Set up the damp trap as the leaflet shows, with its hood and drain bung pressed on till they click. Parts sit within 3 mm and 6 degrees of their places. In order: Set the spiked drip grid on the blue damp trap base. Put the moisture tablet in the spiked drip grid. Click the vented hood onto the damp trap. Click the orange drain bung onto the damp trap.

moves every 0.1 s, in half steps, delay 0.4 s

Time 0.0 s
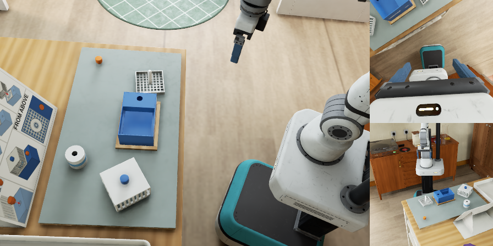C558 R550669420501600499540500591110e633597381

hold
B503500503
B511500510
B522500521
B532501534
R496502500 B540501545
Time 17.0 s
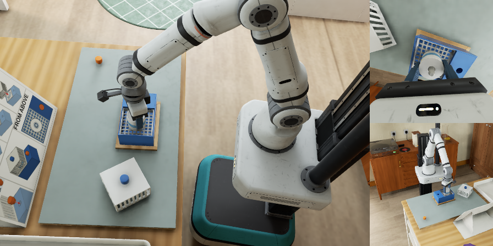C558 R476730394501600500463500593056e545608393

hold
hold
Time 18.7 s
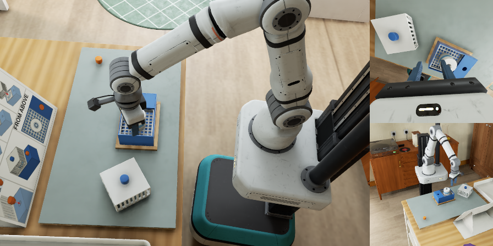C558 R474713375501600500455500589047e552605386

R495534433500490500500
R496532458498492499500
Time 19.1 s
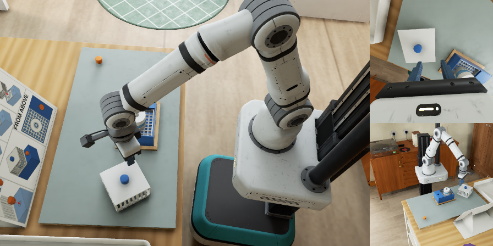C558 R472718354501600500446500584047e546608378

hold
hold
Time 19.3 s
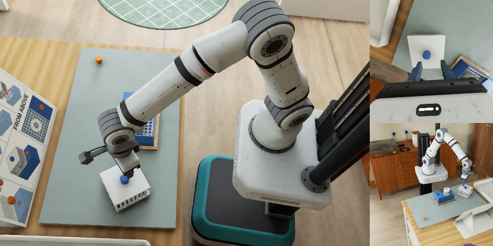C558 R471722346501600501443500582047e543611374

hold
hold
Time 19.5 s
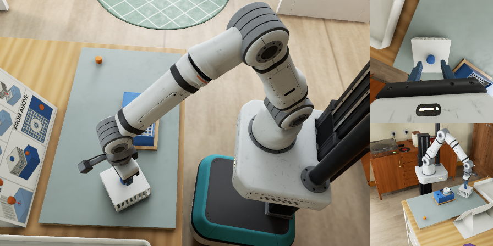C558 R471725344501600500441500581047e541612372

R502522501500498500500
R502540501499498502460
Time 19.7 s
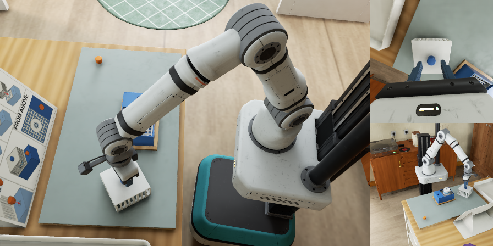C558 R471726343501600500441501581047e541612372

R502538501500500500460
R500520500500500500460
hold
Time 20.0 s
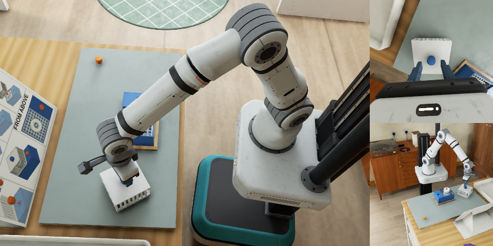C558 R471726343501600500441501581047e541612372

R500502500500500500462
hold
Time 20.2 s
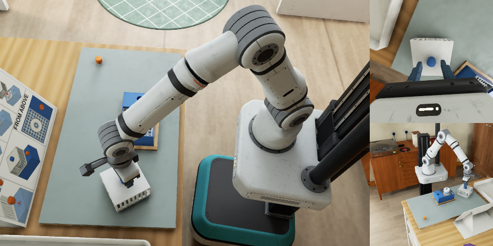C558 R471730343501600500441501580047e539613371

hold
hold
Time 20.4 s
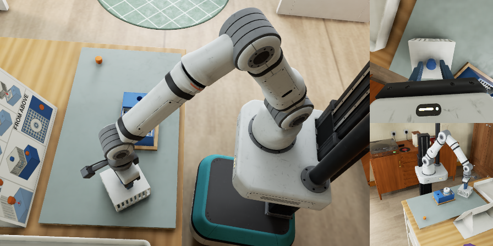C558 R471732343501600500441501581038e538614371

hold
R500478500
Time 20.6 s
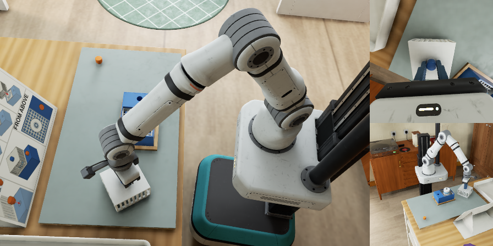C558 R471733343501600500441501580025e538614371

R501454503500502500500
R502426519499510502500
R504414538500518500500
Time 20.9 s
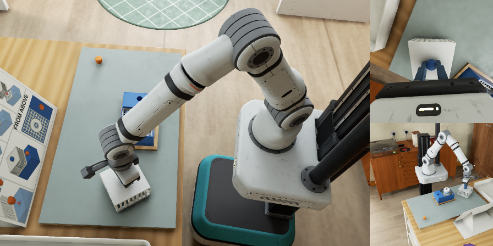C558 R471733343501600500441501581025e538614371

R506412556500524500500
R507418568500524500500
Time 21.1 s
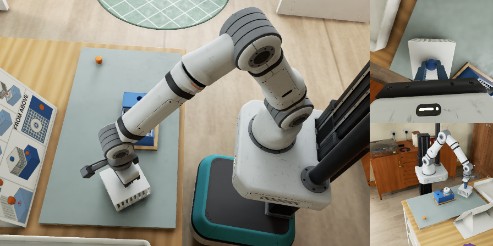C558 R471730343501600500441501581025e538614371

R509426576501524498500
R508430582501522498500
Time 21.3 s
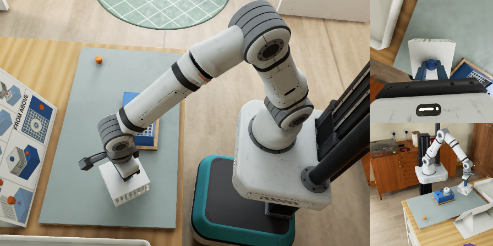C558 R471722346500600500445500583025e542611373

R508438587502522501500
R508444591502524501500
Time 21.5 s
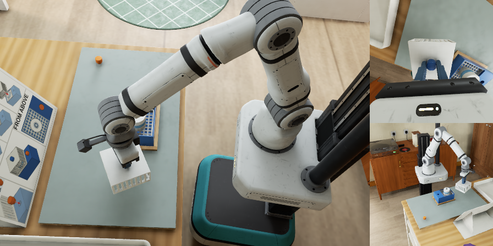C558 R471715350500600499450501587025e547608377

R511454595501524498500
R509468598501522498500
